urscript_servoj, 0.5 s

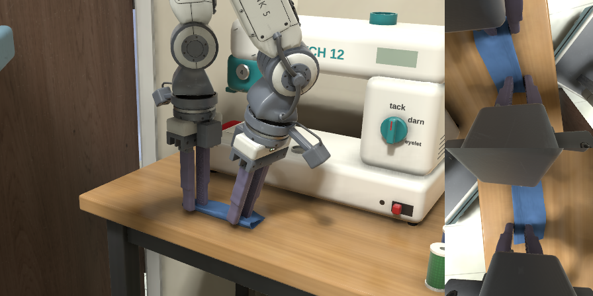R joints -28 67 80 29 39 -122, 684 113 783, -18 25 -95, 81 59 1, 18. L joints -2 53 122 -3 4 -48, 625 172 781, 0 0 -100, -81 -59 -1, 18. Torso joints 744. Camera 515 -621 1148, 18 93 -33, 98 -19 1
servoj([-0.4869, 1.1698, 1.3944, 0.5083, 0.6807, -2.1343]) # right
rq_move(199) # right
servoj([-0.0408, 0.9308, 2.1282, -0.0531, 0.0785, -0.8436]) # left
rq_move(199) # left
set_torso([0.744])

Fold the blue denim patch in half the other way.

servoj([-0.4754, 1.0729, 1.5159, 0.5104, 0.6435, -2.0748]) # right
rq_move(20) # right
servoj([0.0145, 0.8461, 2.1993, 0.6086, 0.1198, -1.4378]) # left
rq_move(255) # left
